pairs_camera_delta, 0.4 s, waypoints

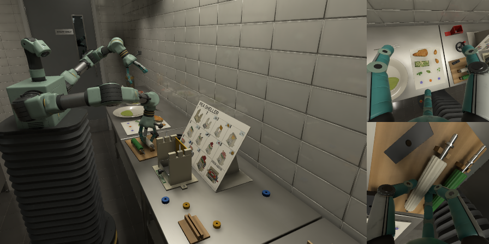R -216 107 1309, -17 95 26, -86 -1 -51, 17, tips 0 -33 147, 5 5 146, -6 6 145. L -292 -321 1568, 58 76 28, 60 -17 -78, 142, tips 0 82 147, 71 -41 147, -71 -41 147. Base. Camera 618, -2 -93 -37

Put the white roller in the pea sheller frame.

R: position x=+81 y=-96 z=-88 rotation rx=+7.3 ry=+6.4 rz=-14.1 grip=-15 thumb thumb_x=+0 thumb_y=+12 thumb_z=-4 index index_x=-12 index_y=-9 index_z=-9 middle middle_x=+12 middle_y=-8 middle_z=-8 | L: position x=+0 y=+0 z=+0 rotation rx=+0.1 ry=+0.0 rz=+0.0 | base forward=+0 left=+0 turn_left=+0.0
